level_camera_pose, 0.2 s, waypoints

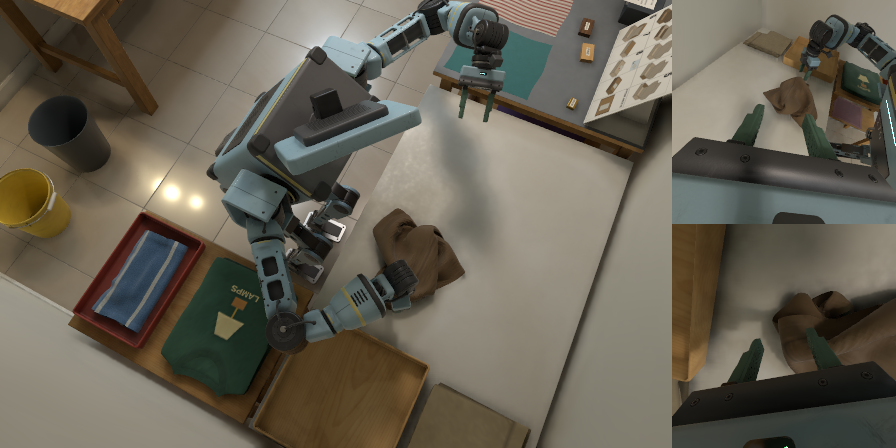R 113 1469 359, 0 100 0, -17 0 99, 60. L 322 1200 787, -19 50 -85, -98 0 22, 54. Base. Camera 1543, -4 93 37, 100 4 0
R528867340500600500483500599060 L580800447481550415402500522054 B500500500

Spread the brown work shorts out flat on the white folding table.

R528870340 L580800447481550416402500522054
